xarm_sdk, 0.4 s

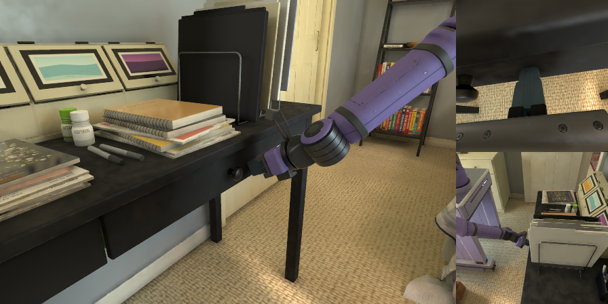R 792 -342 24, 87 0 -50, 0 -100 0, 0. Camera 448 196 299, 58 -73 -35, -79 -62 -2
arm.set_servo_cartesian([792.2, -341.9, 23.7, 179.6, -59.9, 0.2])
arm.set_gripper_position(0)

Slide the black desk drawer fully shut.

arm.set_servo_cartesian([802.3, -340.8, 25.2, 179.6, -60.1, 0.5])
